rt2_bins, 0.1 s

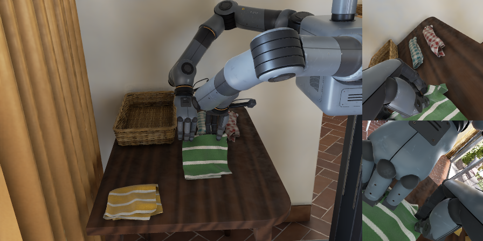R 501 -31 111, 8 0 -100, -5 100 -1, 0, tips 15 34 123, 24 49 124, 6 50 126, -13 48 121. L 402 -32 109, 7 2 -100, -5 100 1, 0, tips 16 -42 122, 25 -59 124, 6 -59 125, -13 -56 122. Base. Camera 538 1063 648, -1 -92 -40, -100 3 -4

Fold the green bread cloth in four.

0 127 125 134 128 128 128 255 128 128 128 128 128 128 128 128 128 128 128 128 127 125 134 127 126 128 255 128 128 128 128 128 128 128 128 128 128 128 128 128 128 128
